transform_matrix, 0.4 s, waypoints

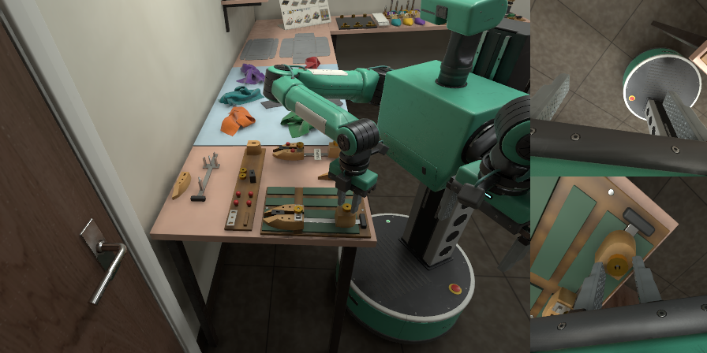R 441 116 903, 1 0 -100, -33 94 0, 32. L 398 400 1058, 0 0 -100, 0 -100 0, 110. Base. Camera 828 599 1492, -25 -74 -63, -93 37 -7
right matrix: -0.944 -0.329 0.006 0.441 -0.329 0.944 0.000 0.116 -0.005 -0.002 -1.000 0.903; gripper: 0.032
left matrix: 1.000 0.001 -0.003 0.398 0.001 -1.000 0.000 0.400 -0.003 0.000 -1.000 1.058; gripper: 0.110
base: 0.000 0.000 0.000

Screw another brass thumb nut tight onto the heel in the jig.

right matrix: -0.439 -0.898 0.004 0.441 -0.898 0.439 -0.003 0.115 0.001 -0.005 -1.000 0.901; gripper: 0.000
left matrix: 1.000 0.001 -0.002 0.398 0.001 -1.000 0.001 0.399 -0.002 -0.001 -1.000 1.058
